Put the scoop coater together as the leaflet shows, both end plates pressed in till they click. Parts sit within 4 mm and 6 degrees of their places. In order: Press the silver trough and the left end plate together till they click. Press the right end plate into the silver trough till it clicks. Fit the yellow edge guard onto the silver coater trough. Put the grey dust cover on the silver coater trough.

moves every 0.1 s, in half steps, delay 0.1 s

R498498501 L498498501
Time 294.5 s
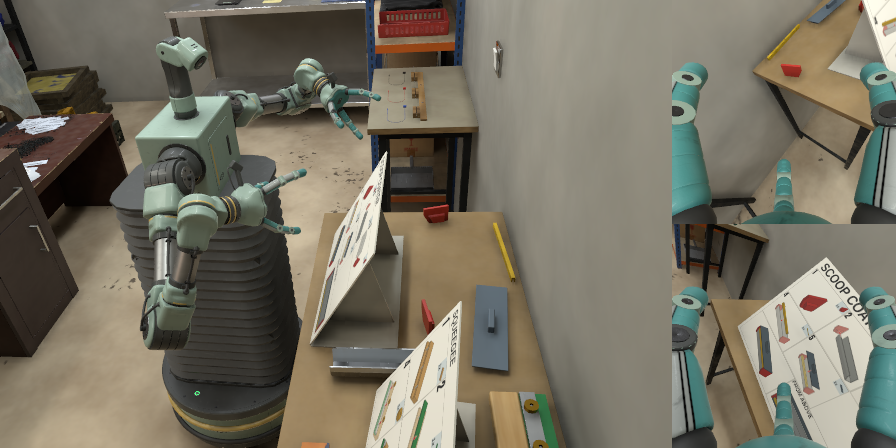C535 R452667522568527569571500430142t500418647i571541647m429541647e384713467 L496670632563539433434482427142t500582647i571459647m429459647e439688725

R498494501 L498494501
R498488501e500490500 L498488501e502490499
R498476501e500478500 L498476501e502480499
R498462501e500464500 L498462501e500466500
R498448501e502452499 L496448502e502454499
R496436502e503440497 L496436502e504444498
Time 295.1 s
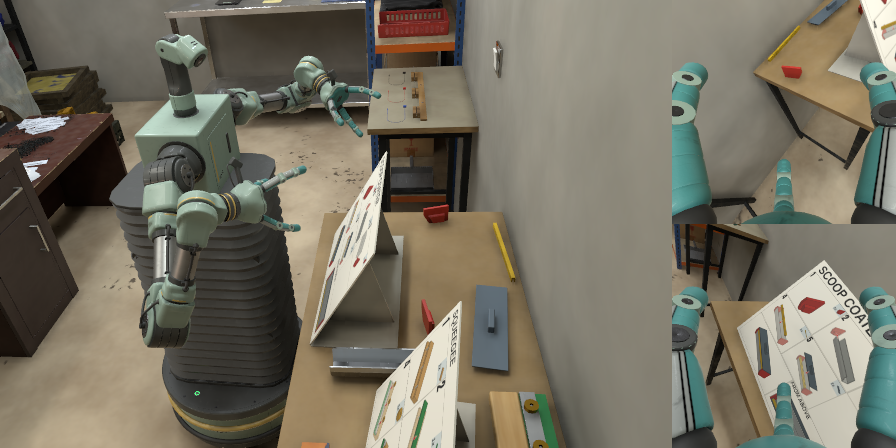C535 R452663522568527569571500430142t500418647i571541647m429541647e384708466 L496666632563539433434482427142t500582647i571459647m429459647e439683725

R497428499e504432494 L498428501e507436497
R497432499e503434497 L498430501e505436498
R498436501e502438499 L497436499e504440498
R498436501e502438499 L497436499e502440499
R496436502e502438499 L498436501e502440499
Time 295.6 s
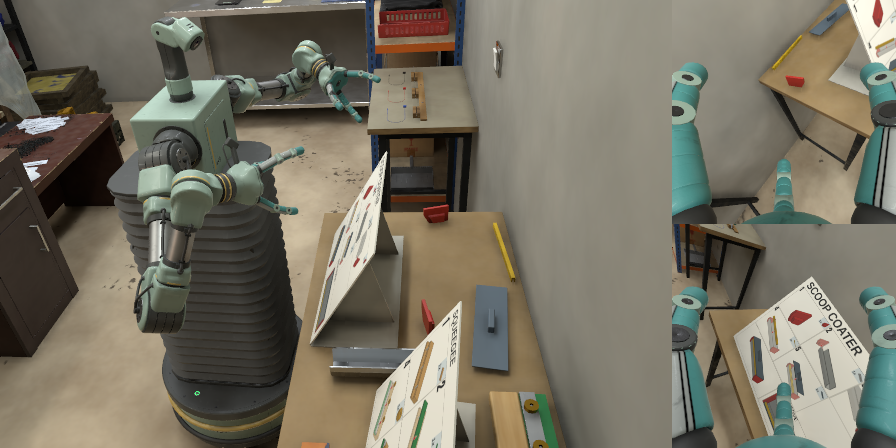C535 R452652522568527569571500430142t500418647i571541647m429541647e384698466 L496655632563539434434482427142t500582647i571459647m429459647e440674725

R496438502e500440500 L498438501e502442499
R496438502e500440500 L498438501e502442499
R498440501e501444502 L498442501e500444500
R498438501e501442502 L498440501e500442500
R498438501e501440502 L496438502e500442500
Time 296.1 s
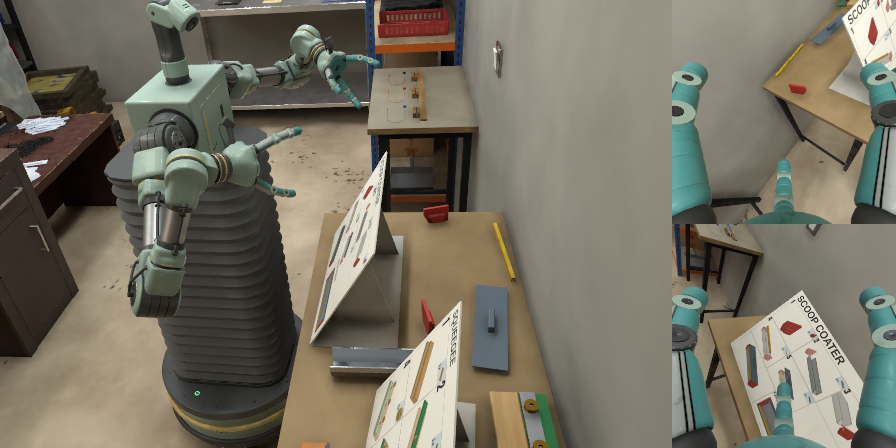C535 R452639522568527569571500430142t500418647i571541647m429541647e384684466 L496642632563539433434482427142t500582647i571459647m429459647e440660725

R498436501e500438500 L496436502e502440499
R498438501e500440500 L496436502e502440499
R496438502e500440500 L498438501e502442499
R496438500e500440500 L498438501e502442499
R496440500e499442503 L498440501e501444497
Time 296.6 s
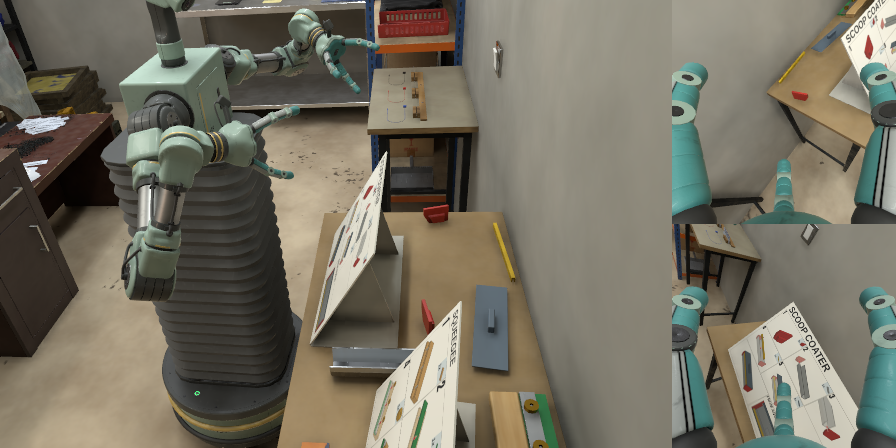C535 R452628522568527569571500430142t500418647i571541647m429541647e384675466 L496632632563539433434482427142t500582647i571459647m429459647e440650725

R497438499e500440500 L497438499e502440499
R498440501e501442502 L497440499e502442499
R498442501e501442502 L497440499e500444500
R498446501e498448505 L496448502e497448499
R498456501e494458507 L496456502e494456501
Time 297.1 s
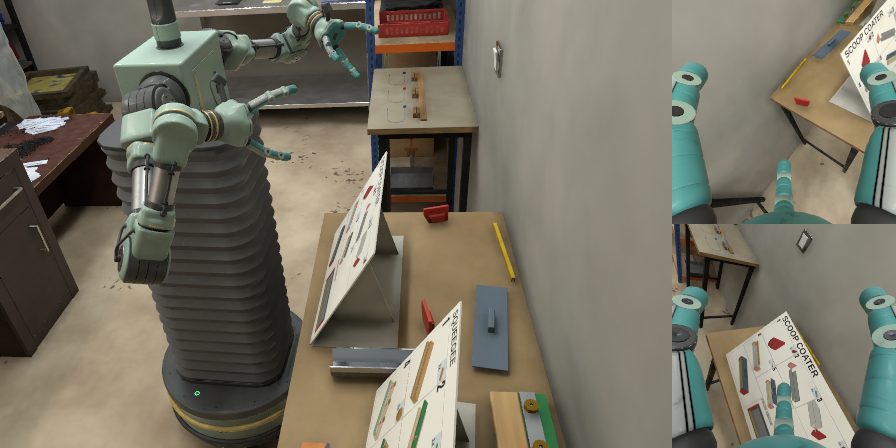C535 R452616522567527569571500430142t500418647i571541647m429541647e384662466 L496619632563539434434482427142t500582647i571459647m429459647e440637725

R496470502e496472506 L496470502e496470500
R496484502 Le499484498
hold
hold
hold
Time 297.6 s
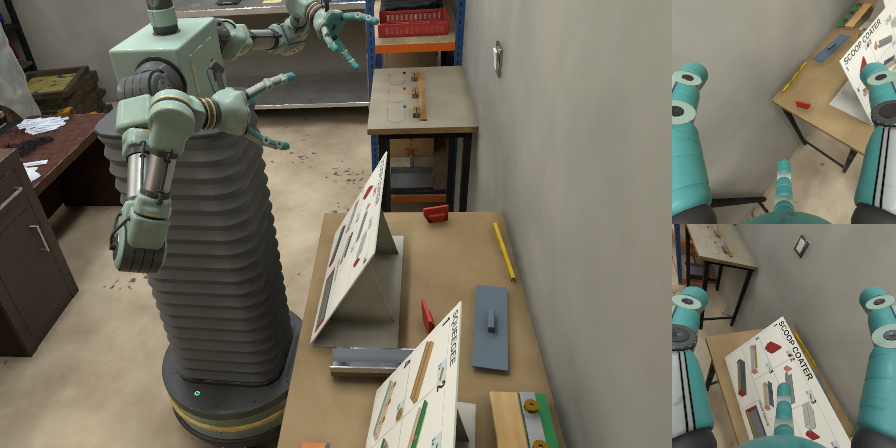C535 R452612522568527569571500430142t500418647i571541647m429541647e383658467 L496615632563539433434482427142t500582647i571459647m429459647e439633725

R504496494499502503500t500507500i494497500m506497500
R510498484498506505500t500512500i490494500m510494500
R524500467494510511500t500511500i490494500m510494500
R537502450490516518500t500509499i491495499m509495499
R553504432488520523500t500506500i491495500m509495500
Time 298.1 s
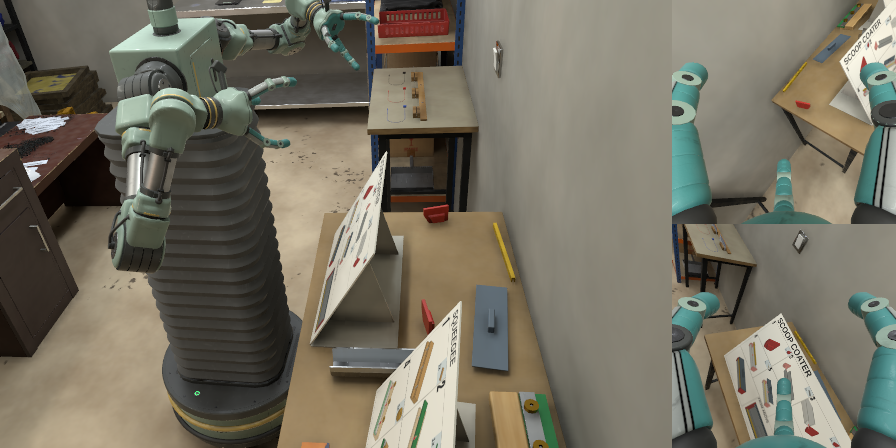C535 R454612519569530566569501428122t500430647i560535647m440535647e383654464 L496615632563539433434482427142t500582647i571459647m429459647e439633725

R566506417486526528500t500505500i490495500m510495500
R572508408484528532500t500505500i490494500m510494500
R577510404482530532500t500507500i490494500m510494500
R576510406482530532500t500508500i490494500m510494500
R574512407483530530500t500508500i490494500m510494500e504378470
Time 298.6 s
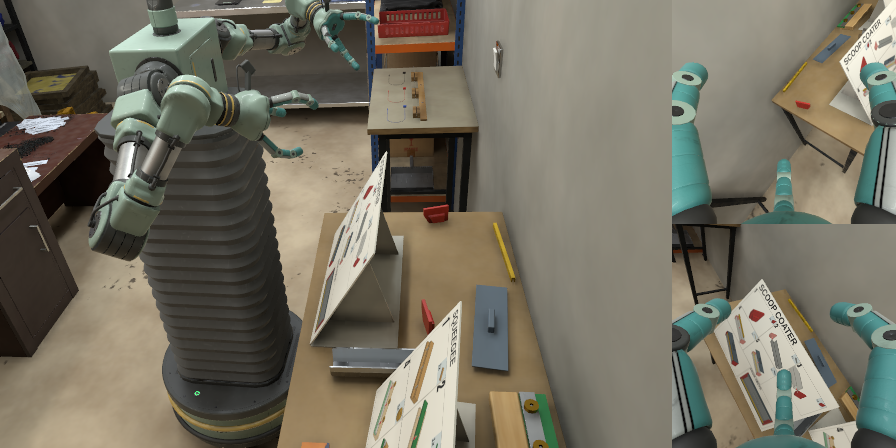C535 R468615503570549551556506417093t500441647i545526647m455526647e381634456 L496615632563539434434482427142t500582647i571459647m429459647e439633725

R569516409483530530500t500508500i490494500m510494500e517398479
R565520411485528529500t500509500i490494500m510494500e549438493
R566524413485528529500t500509500i491495500m509495500e573462502
R571528410483528530500t500511500i495497500m505497500e585478508
R577530408484530532500t500512500i497498500m503498500
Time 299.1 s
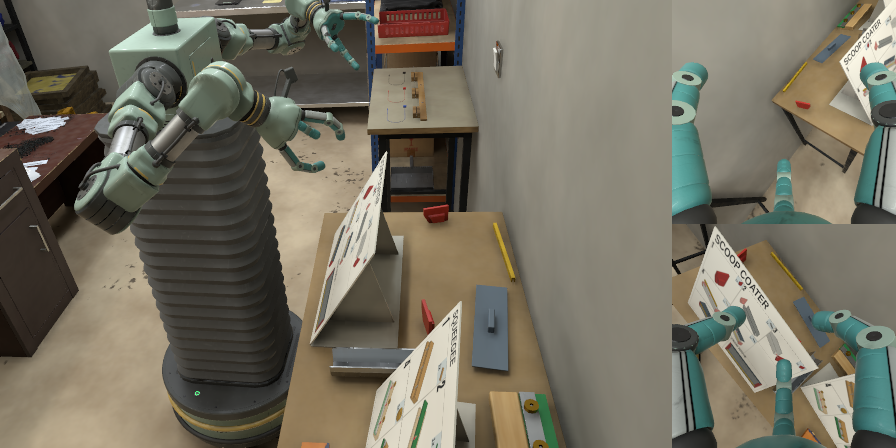C535 R481620485566568533538507408062t500454647i531518647m469518647e389621453 L496615632564539434434482427142t500582647i571459647m429459647e439633725

R579532407482530532500t500503499i497498499m503498499
R576530411482530532500t500508498i487492496m513492496
R567528421483526530500t500503500i499499500m501499500
R554522436487522524500t500510498i491495497m509495497
R539516456490516516500t500501501i506504502m494504502
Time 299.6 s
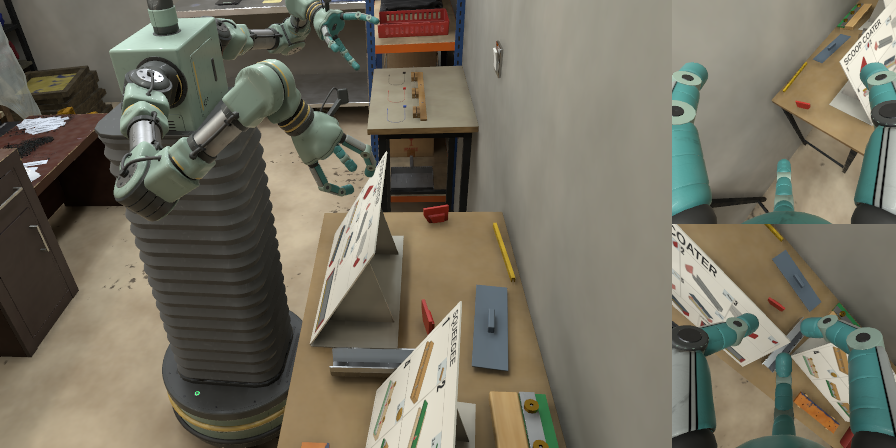C535 R496626466554583513520503402043t500466646i524513645m476513645e406616457 L496615632563539434434482427142t500582647i571459647m429459647e439633725

R524508471492510510500t500500501
hold
hold
hold
R498498501500502500500
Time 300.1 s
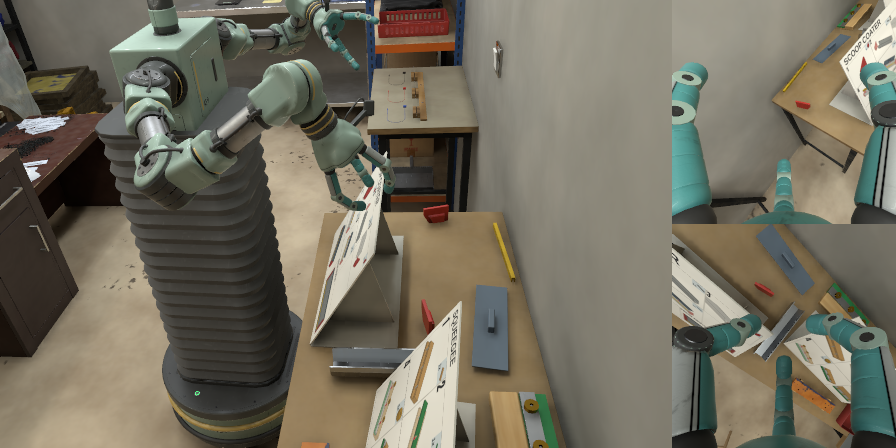C535 R500628461549587507514500401049t500467647i528516647m472516647e411614459 L496615632563539434434482427142t500582647i571459647m429459647e439633725

hold
hold
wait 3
R495494502
hold
hold
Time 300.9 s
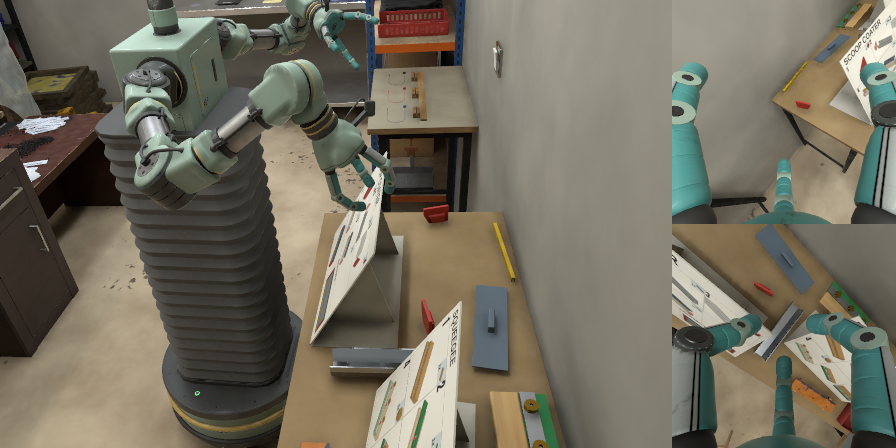C535 R500628461549587507513500401049t500467647i528516647m472516647e411614459 L496615632563539434434482427142t500582647i571459647m429459647e439633725

hold
hold
B501498500
B503492501
R498498501 B508481503
B513470505
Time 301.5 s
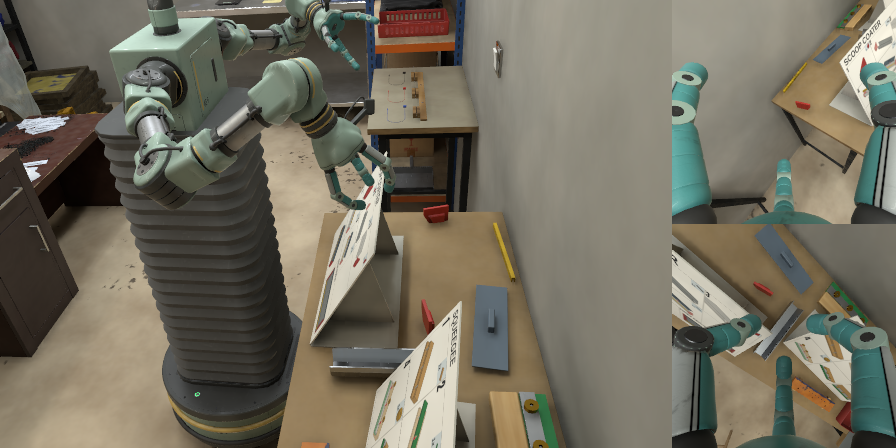C535 R501627460550587506514499401049t500467647i528516647m472516647e412614455 L496615631564539433435482427142t500582647i571459647m429459647e439633721

B517459507
B520451508
B523444509
B525440509
B526439509
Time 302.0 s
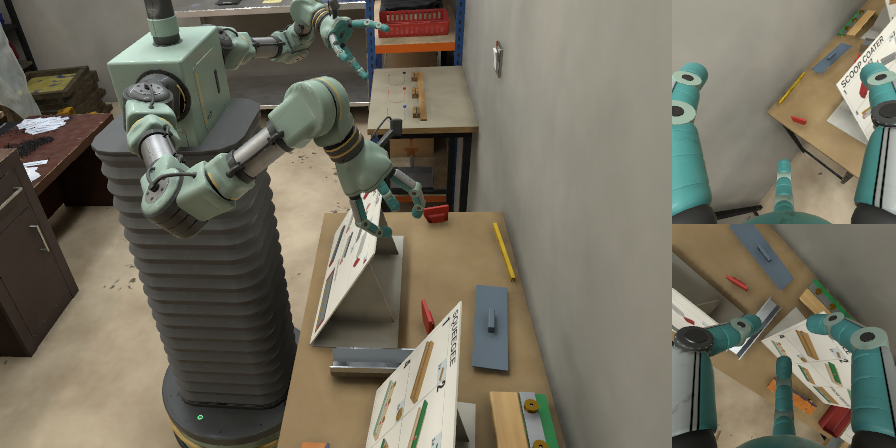C535 R513629435549587508516500401049t500467647i528516647m472516647e424614430 L503615606565539436437482425142t500582647i571459647m429459647e444633696

B526440509
B525442509
B522446509
B519454508
B516463506
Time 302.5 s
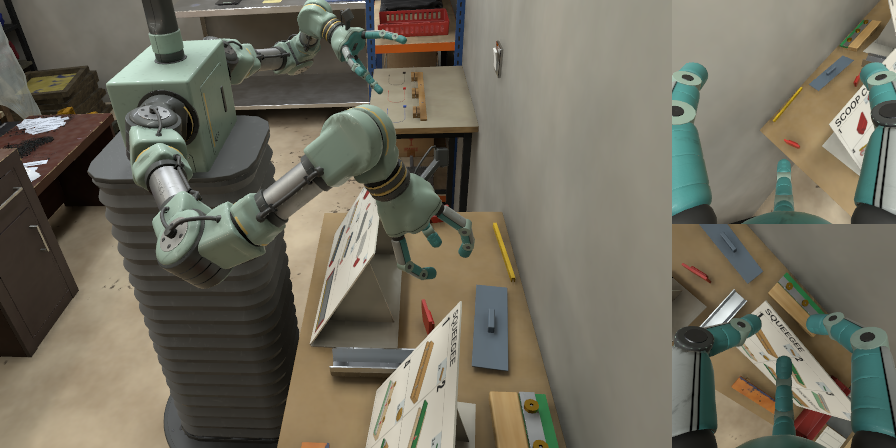C535 R527629409549587510520500402049t500467647i528516647m472516647e438614402 L512615579568540438439482423142t500582647i571459647m429459647e448633669

B512473504
B506484502
hold
hold
hold
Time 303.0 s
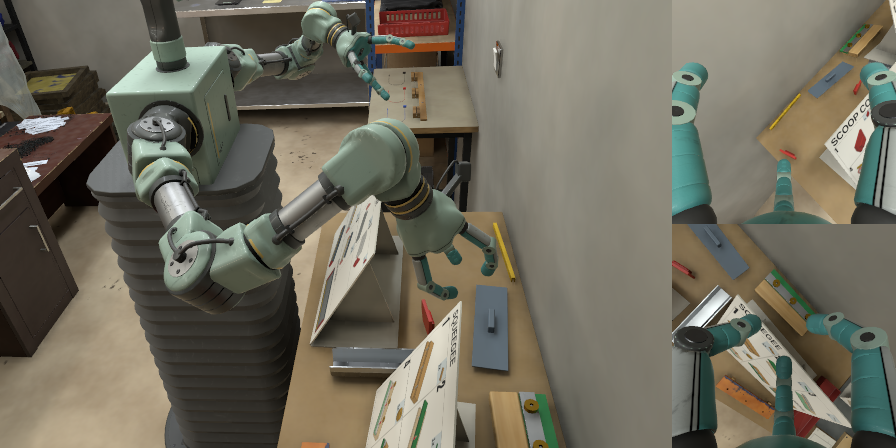C535 R530629403549587510520500402049t500467647i528516647m472516647e441614394 L514615573568540438440482422142t500582647i571459647m429459647e449633662

hold
hold
hold
hold
hold
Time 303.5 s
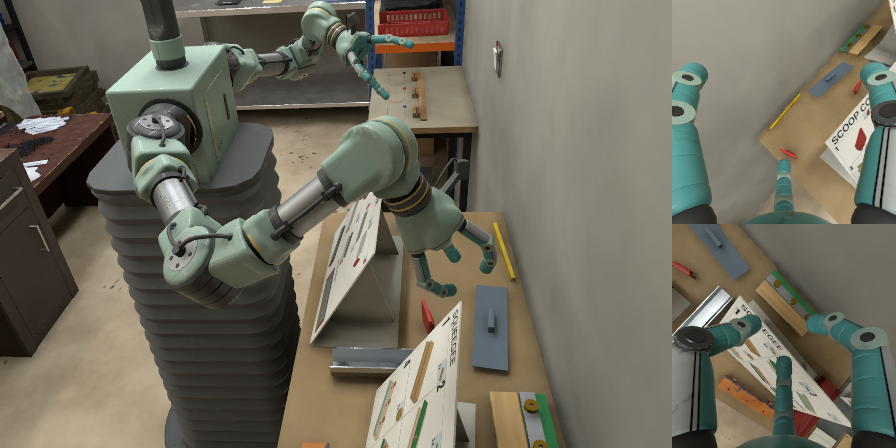C535 R530629403549587510520500402049t500467647i528516647m472516647e441614394 L514615573568539438440482422142t500582647i571459647m429459647e451633662

hold
hold
hold
hold
hold
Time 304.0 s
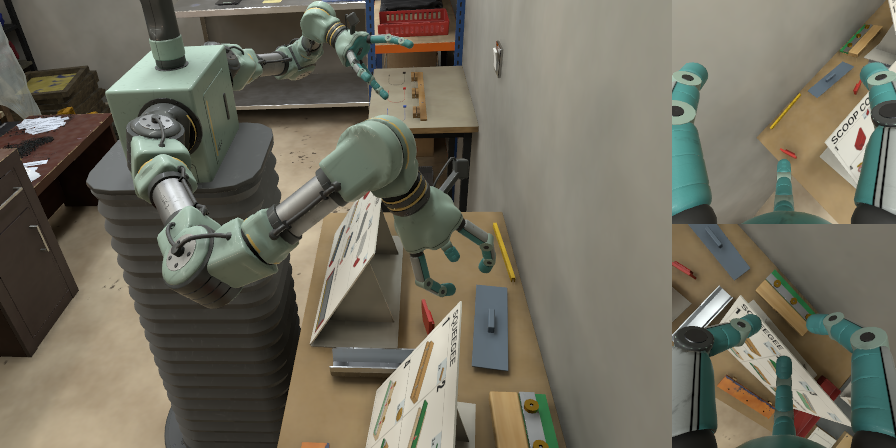C535 R530628404549587510520500402049t500467647i528516647m472516647e441614394 L514615574568539438440482422142t500582647i571459647m429459647e450633662

hold
R495500508500502504500t500505500i495497500m505497500 L501504502501498504500t500492500i493504500m507504500
R491504521499504509500 L503514503503496508500t500488500i489506500m511506500
R487514541498506518500t500505500i495497500m505497500 L512530504506492515500t500489500i490506500m510506500
R484524559499510526500t500503499i495497498m505497498 L523546504508488521500t500492500i491505500m509505500
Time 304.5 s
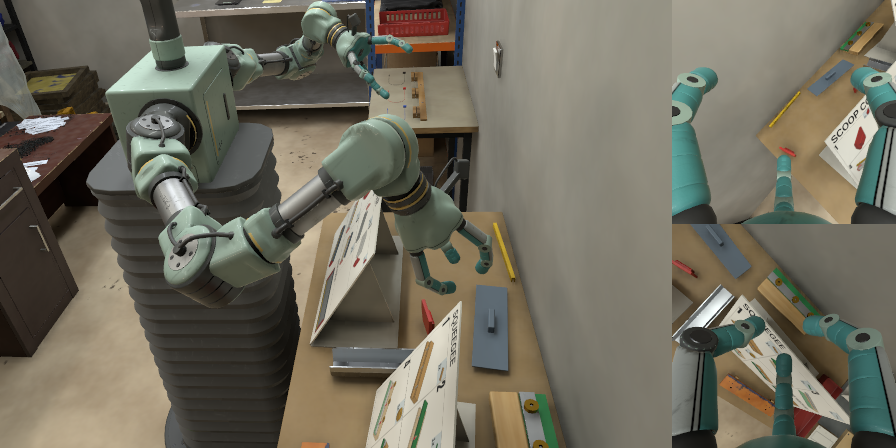C535 R529629406546589509519500402039t500472647i524514647m476514647e442614395 L514617574568542440442481421125t500571647i561465647m439465647e451632661

R479534580498514535500t500509497i489493495m511493495 L532564505513482529500t500494500i490506500m510506500
R475540594497516544500t500501500i499500500m501500500e556476530 L538578505515480535500t500495500i490506500m510506500
R474544602497518548500i503502502m497502502e559466533 L543584506517478541500t500494500i491505500m509505500
R472544604497518550500 L544588505517476541500t500493500i490506500m510506500
R471546605497518550500 L544588505518476542500t500492500i490506500m510506500
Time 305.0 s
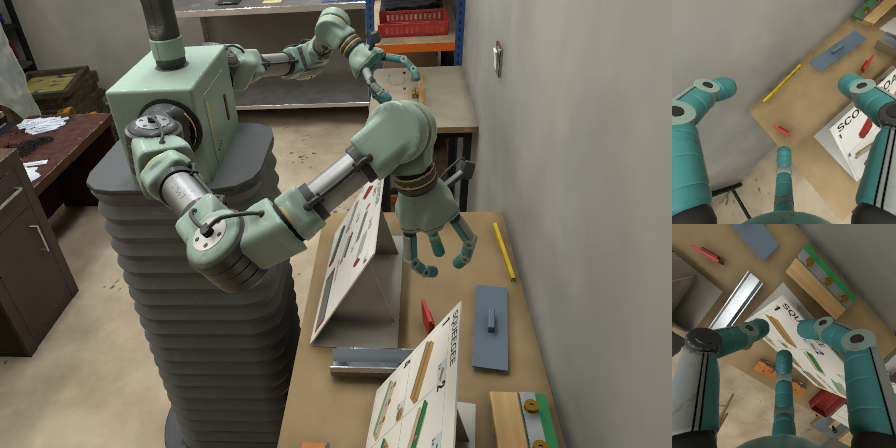C535 R525637420524597505510503401033t500475646i521512646m479512646e449611398 L521630575563560451455477414100t500562647i548472647m452472647e457632658

R470550603497518548500 L543590506518476542500t500492500i490506500m510506500
R471562594496516546500 L543590506518476542500t500491500i490506500m510506500
R474578580496516540500 L544592505518476542500t500491500i489506500m510506500
R477598564497512533500e544520537 L546590504518476542500t500492500i494503500m506503500
R479618548499510526500 L546590502517476541500t500489500i495503500m505503500
